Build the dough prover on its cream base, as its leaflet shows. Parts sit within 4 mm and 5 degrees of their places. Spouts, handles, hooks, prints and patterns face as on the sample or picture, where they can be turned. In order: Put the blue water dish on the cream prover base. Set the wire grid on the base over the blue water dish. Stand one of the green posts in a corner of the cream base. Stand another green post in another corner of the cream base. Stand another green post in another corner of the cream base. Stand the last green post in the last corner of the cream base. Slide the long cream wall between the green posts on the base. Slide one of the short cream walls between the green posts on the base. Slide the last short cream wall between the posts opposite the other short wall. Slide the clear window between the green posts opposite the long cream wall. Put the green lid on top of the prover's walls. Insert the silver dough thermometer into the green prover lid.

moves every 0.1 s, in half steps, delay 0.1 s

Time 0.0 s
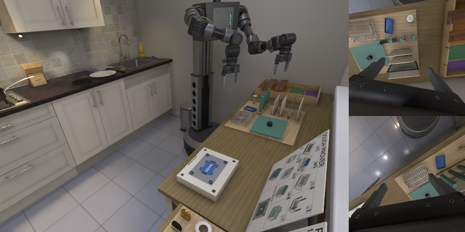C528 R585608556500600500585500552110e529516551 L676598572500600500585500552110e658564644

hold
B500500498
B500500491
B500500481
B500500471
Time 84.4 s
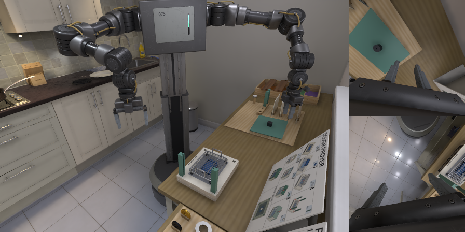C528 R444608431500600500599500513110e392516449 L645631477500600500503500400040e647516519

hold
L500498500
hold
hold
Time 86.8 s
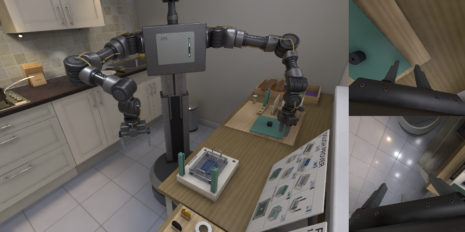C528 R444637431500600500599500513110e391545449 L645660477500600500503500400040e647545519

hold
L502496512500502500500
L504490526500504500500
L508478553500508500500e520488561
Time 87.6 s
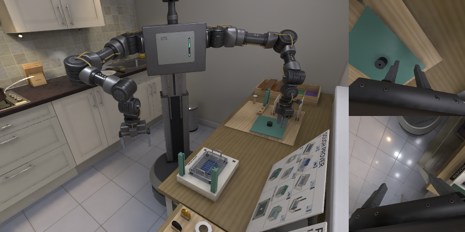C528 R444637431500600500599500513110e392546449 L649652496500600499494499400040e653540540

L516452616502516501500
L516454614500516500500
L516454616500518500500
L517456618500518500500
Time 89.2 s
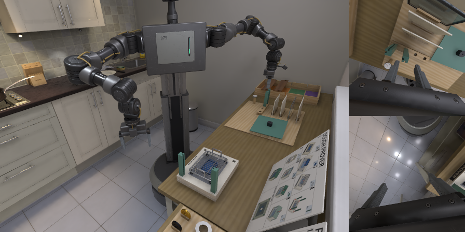C528 R444637431500600500599500513110e392546449 L662626578500600499454499411040e628522616

L503532508
L499522502
L500508500
hold
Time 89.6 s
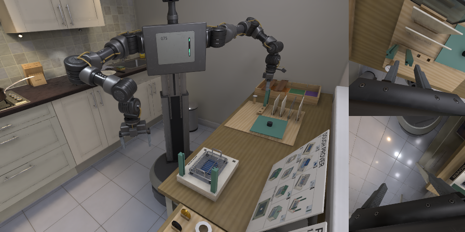C528 R444637431500600500599500513110e392545449 L662630579500600500454500411040e629524616

hold
hold
hold
hold
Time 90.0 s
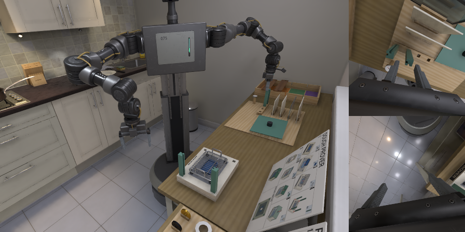C528 R444637431500600500599500513110e392545449 L662630579500600500454500411040e629524616

L500506496500508500500
L499514491500514500500
L500532489503514499500
L501548492503510499500
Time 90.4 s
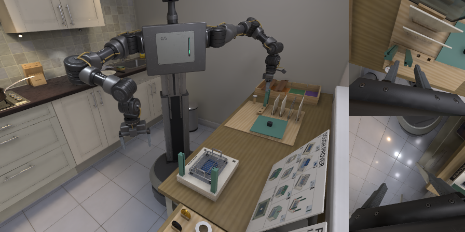C528 R444637431500600500599500513110e392545449 L662633578500600500448500414040e630525614

L500560496500506500500e515538485
L501558498e510542491
L500546500
L499530502
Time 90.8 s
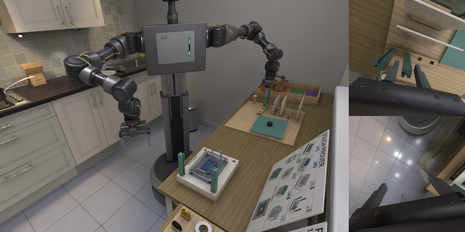C528 R444637431500600500599500513110e392546449 L662644578500600500446500416040e633532611

hold
L500504500
L500500500
L500500500500500500469
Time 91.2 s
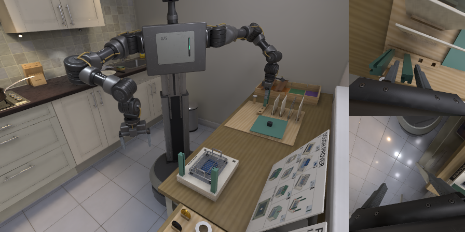C528 R444637431500600500599500513110e392545449 L662646578500600500446500416040e633533611

hold
hold
hold
hold
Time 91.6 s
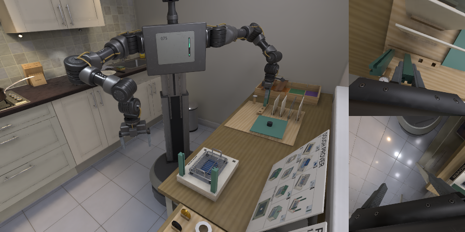C528 R444637431500600500599500513110e392545449 L662646578500600500446500416020e633533611

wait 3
L500488500
L498472499
L494452493
L487444484500496500500
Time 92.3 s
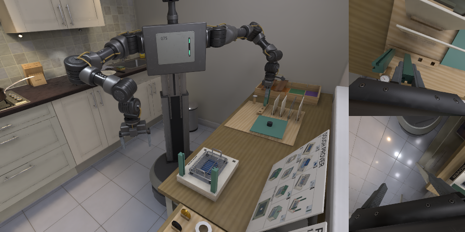C528 R444637431500600500599500513110e392545449 L662641577500600501446501416020e632530612

L474452460500490500500
L461470440500482500500e505500493
L448486414500476500500
L438492401499472502500
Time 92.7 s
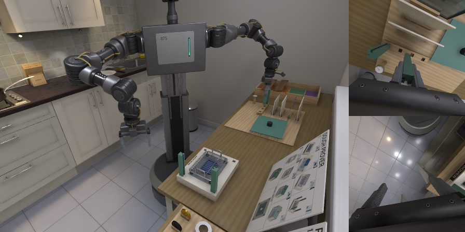C528 R444637431500600500599500513110e391546449 L655634567500600500455501411020e633528611

L432494395499472502500
L430496394499472502500
L431496392500470500500e549522417
L430494394500470500500e552522409
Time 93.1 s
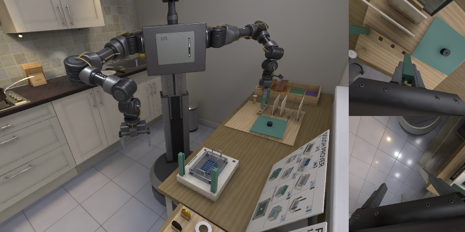C528 R444637431500600500599500513110e391546449 L642633547500600500473500404020e642531598

L431494392500470500500
L432494395500470500500
L432494395500470500500
L430494394499470502500
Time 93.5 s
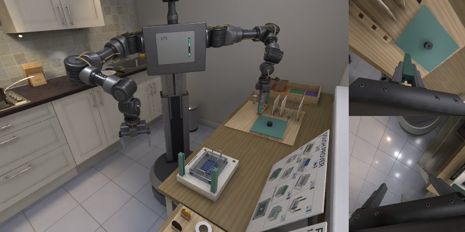C528 R444637431500600500599500513110e392546449 L628632527501600500492500400020e651534575

L430494394499470502500
L430494394499468502500
L432494395500470500500
L430496394500470500500e489504343
